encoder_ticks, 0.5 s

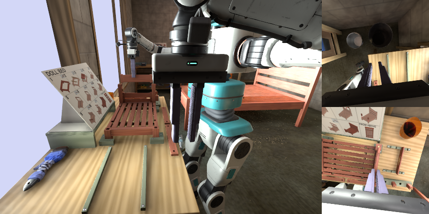R joints 76 74 -55 110 -86 112 51, 386 -390 263, 0 0 -100, -27 -96 0, 7. L joints 93 71 -77 104 -85 106 -70, 419 379 254, 0 0 -100, 97 -25 0, 24. Torso joints 394. Base. Camera 561 625 425, -32 -88 -36, -94 34 1
2918,2893,1427,3303,1073,3325,2634,7,3107,2852,1177,3236,1085,3249,1250,24,394,0,0,2048

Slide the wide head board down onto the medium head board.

2879,2911,1412,3321,1053,3275,2627,0,3107,2852,1177,3236,1085,3249,1250,24,394,0,0,2048
